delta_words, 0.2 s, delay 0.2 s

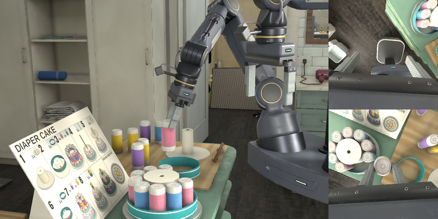R 12 349 1293, -34 94 -7, -21 -1 98, 40. L 234 200 968, 0 100 0, -50 0 87, 110. Base. Camera 576, 0 23 97, 100 2 0

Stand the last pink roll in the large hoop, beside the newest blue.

R right 26 down 8 near 79 ccw 1 close 8 L right 0 tipaway 0 B500500500
